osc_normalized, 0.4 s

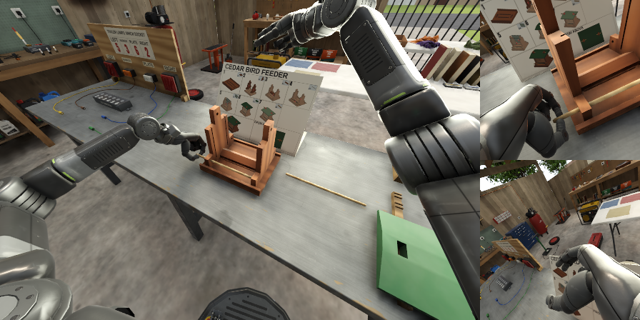R 696 124 381, 1 90 -43, 100 -2 0, 54, tips 15 12 125, 24 81 125, 6 81 125, -10 40 66, -22 39 59. L 521 309 34, -8 -30 -95, -97 25 0, 0, tips 18 -36 106, 20 -54 108, 7 -45 62, -10 -43 56, -22 -42 51. Base. Head 16 40. Camera 125 26 480, 67 21 -71, 27 -96 -3

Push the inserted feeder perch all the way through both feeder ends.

[0.000, 0.000, 0.000, 0.000, 0.000, 0.000, -0.12, 0.000, 0.000, 0.000, 0.000, 0.000, 0.000, 0.000, 0.000, 0.000, 0.000, 0.000, 0.000, 0.000, 0.000, 0.000, -0.039, -0.137, 0.000, 0.000, 0.000, 0.000, 0.99, 0.000, 0.000, 0.000, 0.000, 0.000, 0.000, 0.000, 0.000, 0.000, 0.000, 0.000, 0.000, 0.000, 0.000, 0.000, 0.000, 0.000, 0.000, 0.000, 0.000]
